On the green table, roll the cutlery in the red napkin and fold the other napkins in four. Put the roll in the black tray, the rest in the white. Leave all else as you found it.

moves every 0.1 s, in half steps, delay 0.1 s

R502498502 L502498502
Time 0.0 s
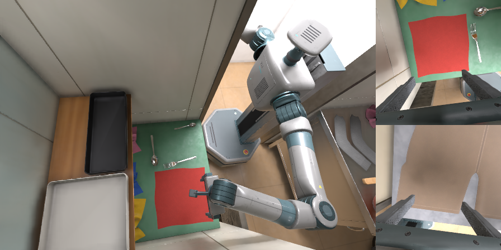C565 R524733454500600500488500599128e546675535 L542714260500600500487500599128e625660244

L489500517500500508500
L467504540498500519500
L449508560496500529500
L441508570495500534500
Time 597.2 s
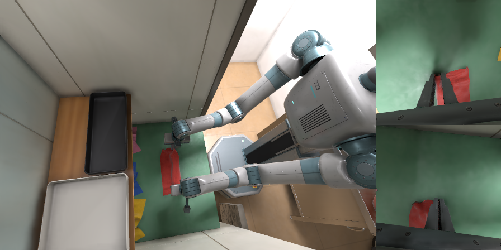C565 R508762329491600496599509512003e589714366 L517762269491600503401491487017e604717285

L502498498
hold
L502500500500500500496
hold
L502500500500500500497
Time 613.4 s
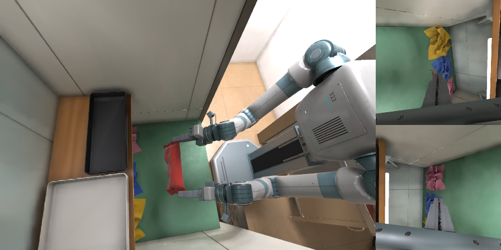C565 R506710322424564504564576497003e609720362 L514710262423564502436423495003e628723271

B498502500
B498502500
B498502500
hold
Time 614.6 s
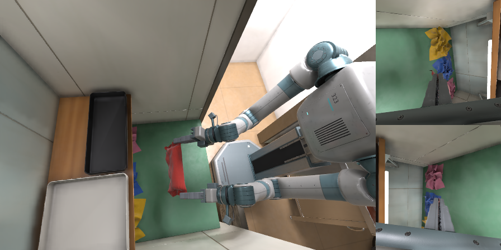C565 R508710321424564504564576497003e611720360 L516710260423564502436423495003e630723270

hold
B499501500
hold
B498502500
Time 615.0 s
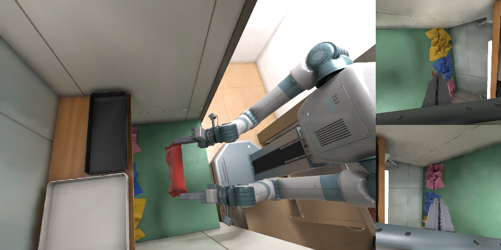C565 R508710320424565504564576497003e611720360 L516710260423564502436424495003e631723269

B498502500
B498503500
B498503500
B497504500
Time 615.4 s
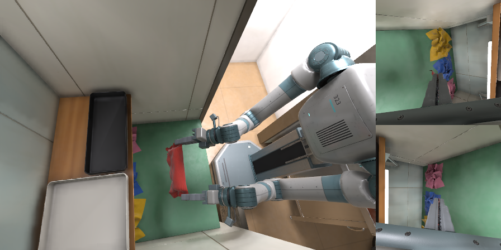C565 R509710319424564504564576497003e612720359 L517710259423564502436423495003e631723268

B497504500
B497504500
B497504501
B497504501
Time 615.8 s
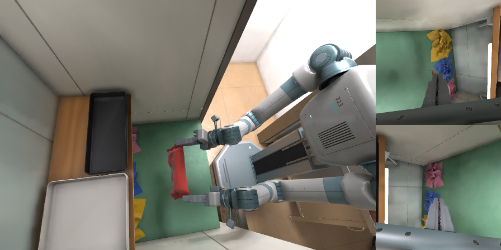C565 R511710318424564504564576497003e614720357 L519710257423564502436423495003e633723267

B497504500
B497504499
B497504500
B497504500
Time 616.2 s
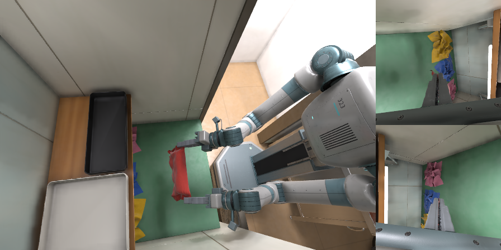C565 R512710316424564504564576497003e615720356 L520710256423564502436423495003e634723265

B497503500
B498503500
B498502500
B499502500
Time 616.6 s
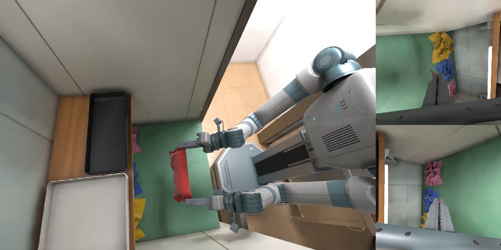C565 R513710315424564504564577497003e616720354 L521710254423564502436423495003e636723264

B499502500
hold
hold
hold
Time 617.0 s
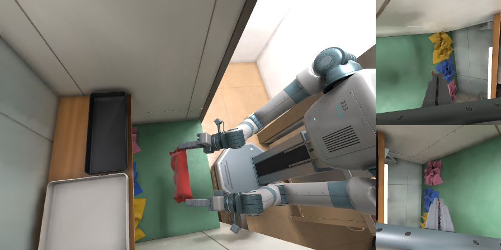C565 R514710314424564504564576497003e617720354 L522710254423564502436423495003e636723263

hold
hold
hold
R492474510501504504500 L492472510501502504500
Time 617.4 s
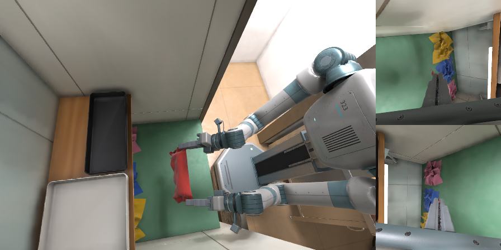C565 R514710314424564504564576497003e617720354 L522710254423564502436423495003e636723263

R479448519501508506500 L479448519501504506500
R473430526500510508500 L471430527502504508500
R471428527500510508500e453476491 L469430527502504508500
R471428529500510510500e452476496 L471428529502504508500
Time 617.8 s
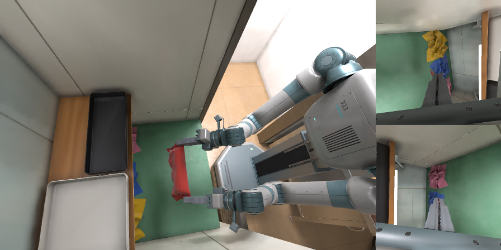C565 R510702318422562507562579495003e613717352 L518702257421562504438421495003e631721264

R471426529500510510500e452474496 L471426529502506510500
R471428529500510510500e454472493 L471426529502506510500
R469430529502510508500 L469428529502506510500
R468432533502512508500 L468432531
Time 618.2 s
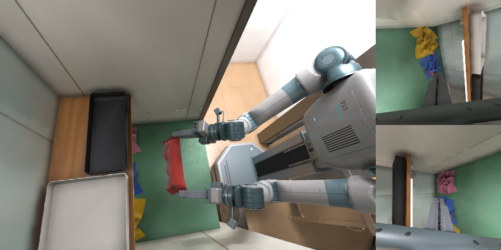C565 R504689322419557512557582491003e605713351 L512689262418557507442418497003e622716266

R467432538501512506500 L467432536501506504500
R466434540501512504500e444462497 L466432540501506504500
R464434542500512502500e441458502 L466432542501508504500e441458502
R464434544500512502500 L466434542e441458480
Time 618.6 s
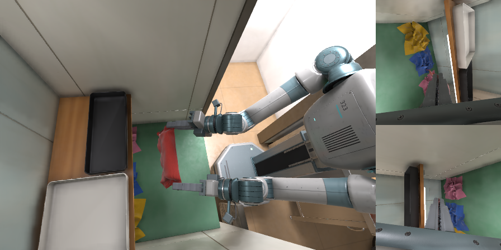C565 R498677329419555518554584488003e596707350 L505677268417555510444417498003e611710269

R464434544501512504500 L464434542500506502500e441456474
R464434542501510504500 L466434540501506504500e444454485
R464434542501512504500 L464434540503508504500
R462436543500512502500 L462436541503508504500
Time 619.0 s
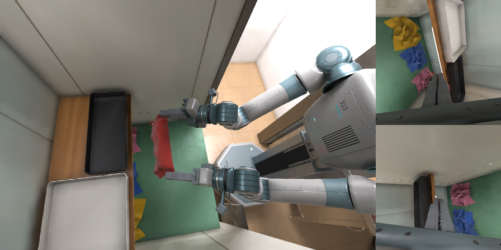C565 R491666337419554524552584485003e586699350 L498666276417554514446416500003e601702266

R462442541500512502500 L463442538e453452500
R473460528 L475460526500504502500e467466491
Le483484487
R500492502
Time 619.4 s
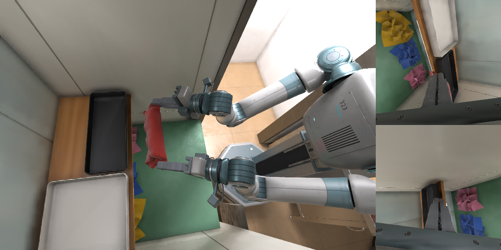C565 R484657343420554529550584482003e578691350 L492657282417553517446416501003e592694267

hold
hold
L502498500
hold
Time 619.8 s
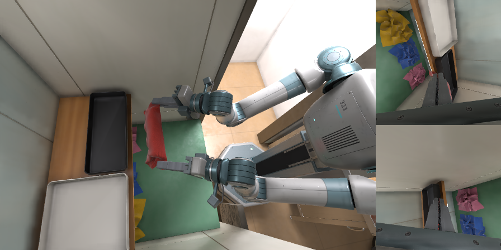C565 R484657343420553529550585482003e578691351 L492657282417553517447415501003e592693266

hold
R502498502
hold
hold
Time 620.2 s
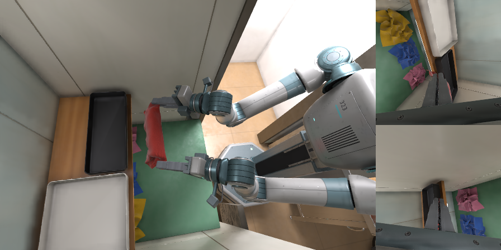C565 R484657343420553529550585482003e578691351 L492657282417553517446416501003e592693266

hold
hold
R482502512500504500500 L484500510500502498500
R462504522500506498500 L463504520499504496500
R445506530499508496500 L447506528499506496500
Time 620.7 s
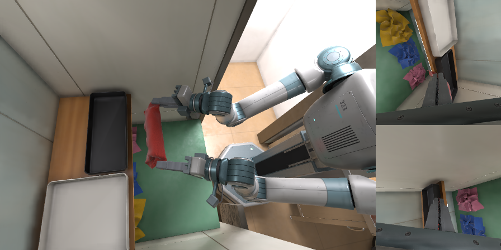C565 R484657343420553529550585482003e577691351 L491657283417553517446416501003e592693267

R441508531499508494500e472468512 L441508529499506496500
R440510527497508495500e470464511 L440508525499506494500
R441510523496508493500 L441510521498504492500
R443510518496508491500 L444510516498504490500
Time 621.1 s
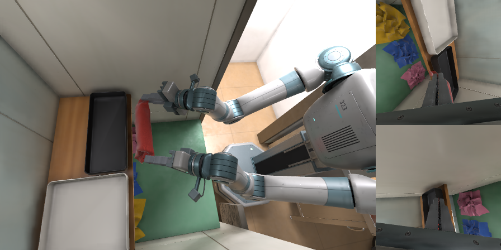C565 R473659348424556533552583478003e573685352 L480659288420556520443418504003e587687268

R444510514496508491500 L445510512498504490500
R446508507494506493500 L446508507498504490500
R449506503496504493500 L449506503498502492500
R453504500496502493500 L454504497498500492500
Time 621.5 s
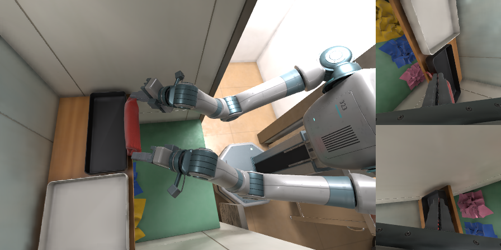C565 R462662351429562534556579473003e568678352 L469662291424562521438422506003e581679269

R456502497496500493500 L458502495498500492500
R458506497494498493500 L460504494498500492500
R460506496494500493500 L460506494498500492500
R462512496496500493500 L462512494498500492500
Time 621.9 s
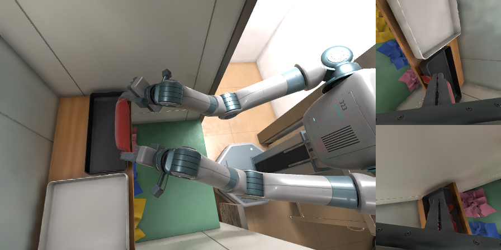C565 R453663351433566533560575471003e563669350 L461663290428566521434425507003e576670268

R466514495496500493500 L466516493496502493500
R469520496497500495500 L470520494496502493500
R471520496497500495500 L472520494498500492500
R472520496497500495500 L474518493499500494500
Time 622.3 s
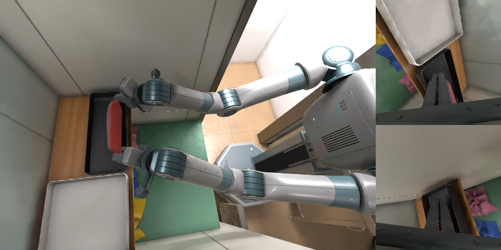C565 R446666350436570531563571469003e560662350 L454666290432570521430429509003e573663267

R475516497497500495500 L476518493499500494500
R477516497 L476516495
R477514497497500496500 L478516494499500496500
R479514496 L478512494
